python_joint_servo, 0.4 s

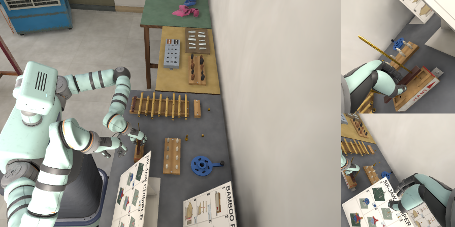R joints 125 82 -52 110 144 -120 89, 449 -194 382, 0 0 -100, 97 26 0, 22, tips 13 22 105, 18 56 105, 4 56 105. L joints 100 44 -72 119 93 -116 132, 501 25 83, 2 5 -100, -100 3 -1, 10, tips 13 -28 104, 18 -50 106, 4 -51 105. Torso joints 138. Base. Camera 594 -561 1063, 6 62 -78, 100 -3 5
right.servo_j([2.182, 1.431, -0.912, 1.929, 2.508, -2.098, 1.556])
right.gripper.move(0.022)
right.move_thumb(0.013, 0.022, 0.105)
right.move_index(0.018, 0.056, 0.105)
right.move_middle(0.004, 0.056, 0.105)
left.servo_j([1.744, 0.760, -1.264, 2.082, 1.616, -2.028, 2.304])
left.gripper.move(0.010)
left.move_thumb(0.013, -0.028, 0.104)
left.move_index(0.018, -0.050, 0.106)
left.move_middle(0.004, -0.051, 0.105)
torso.move(0.138)
base.move(0.000, 0.000, 0.000)

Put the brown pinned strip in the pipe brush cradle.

right.gripper.move(0.021)
right.move_index(0.018, 0.056, 0.106)
left.servo_j([1.699, 0.767, -1.256, 2.101, 1.551, -1.992, 2.282])
left.gripper.move(0.000)
left.move_thumb(0.014, -0.039, 0.101)
left.move_index(0.017, -0.042, 0.103)
left.move_middle(0.004, -0.047, 0.103)
